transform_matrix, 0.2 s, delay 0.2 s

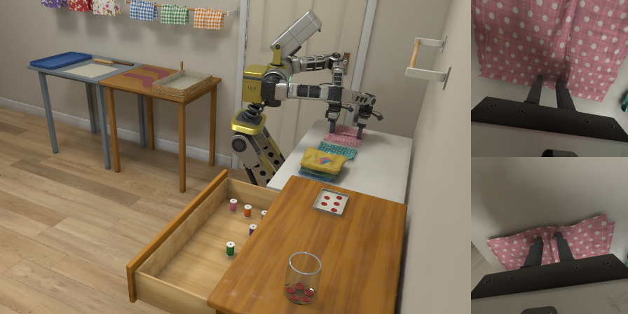R 516 59 776, -4 0 -100, -13 -99 0, 27. L 371 76 775, 4 0 -100, -13 -99 0, 26. Base. Camera 334 -2033 1644, -21 86 -46, 96 26 5
right matrix: 0.991 -0.127 -0.036 0.516 -0.127 -0.992 0.005 0.059 -0.036 0.000 -0.999 0.776; gripper: 0.027
left matrix: 0.991 -0.131 0.043 0.371 -0.131 -0.991 -0.004 0.076 0.043 -0.002 -0.999 0.775; gripper: 0.026
base: 0.000 0.000 0.000

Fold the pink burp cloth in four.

right matrix: 0.992 -0.123 -0.039 0.516 -0.123 -0.992 0.005 0.059 -0.039 0.000 -0.999 0.774; gripper: 0.034
left matrix: 0.991 -0.131 0.042 0.371 -0.131 -0.991 -0.005 0.076 0.042 0.000 -0.999 0.774; gripper: 0.034
